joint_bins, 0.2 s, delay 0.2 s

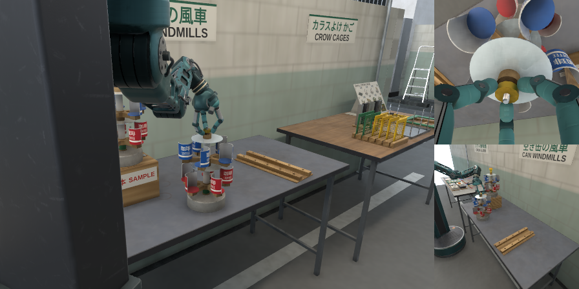R joints -22 60 51 -43 -103 -86, 676 157 314, 24 4 -97, -18 98 0, 28, tips 0 -22 152, 21 12 152, -18 11 152. Torso joints 717. Base. Camera -356 -364 643, 86 40 -32, 43 -90 2

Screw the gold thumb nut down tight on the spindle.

140 117 152 176 156 53 60 128 127 128 129 128 128 127 129 128 128 128 128 128
